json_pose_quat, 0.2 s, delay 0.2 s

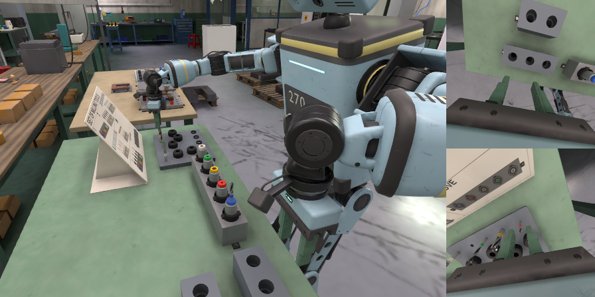R 519 -501 928, 0 0 -100, -27 -96 0, 24. L 378 401 1058, 0 0 -100, -1 -100 0, 46. Base. Camera 592 655 1413, -28 -83 -48, -95 32 1
{"right": {"position": [0.519, -0.501, 0.928], "rotation": [0.001, -0.991, 0.135, 0.001], "gripper": 0.024}, "left": {"position": [0.378, 0.401, 1.058], "rotation": [0.000, -1.000, 0.005, 0.001], "gripper": 0.046}, "base": [0.000, 0.000, 0.000]}

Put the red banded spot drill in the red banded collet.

{"right": {"position": [0.520, -0.500, 0.900], "rotation": [0.001, -0.991, 0.134, 0.001]}, "left": {"rotation": [0.001, -1.000, 0.005, 0.000]}}
